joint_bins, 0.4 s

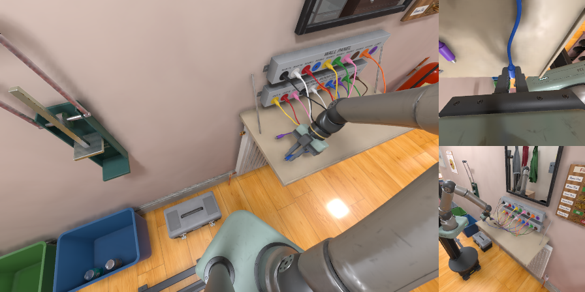R joints 11 29 29 114 7 64 -143, 390 145 911, -45 21 -87, -41 -91 -1, 11. Torso joints 478. Camera -13 190 1475, 42 31 -85, 59 -81 0

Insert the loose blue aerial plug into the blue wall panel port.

165 109 115 132 143 138 121 1 128
